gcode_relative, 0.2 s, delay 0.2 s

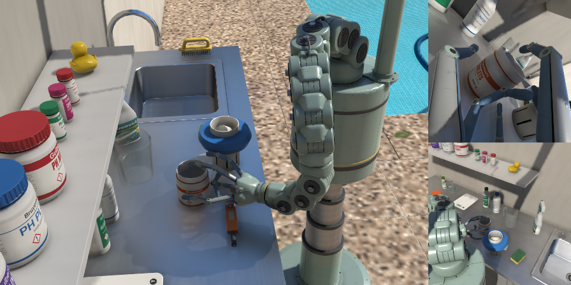R 459 -187 71, 26 -96 -14, -97 -25 -6, 161, tips 0 -84 192, 75 -24 191, 53 73 191, -51 70 192, 37 12 115. Camera 1229 642 1008, -58 -57 -57, -68 73 -5

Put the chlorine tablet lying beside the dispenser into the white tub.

G91 G1 X-2.7 Y10.2 Z29.4 A3.4 B1.0 C0.0 S161.9
